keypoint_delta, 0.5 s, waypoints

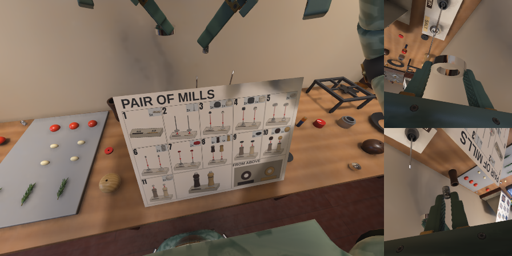R 28 89 293, -56 80 22, -37 0 -93, 11. L -70 95 411, 55 79 25, -42 0 91, 52. Base. Head -9 51. Camera 431, 0 77 63, 100 0 0

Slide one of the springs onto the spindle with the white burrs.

R500500500496499490504499510 L576603515538501447487501454 B500500500 E500500
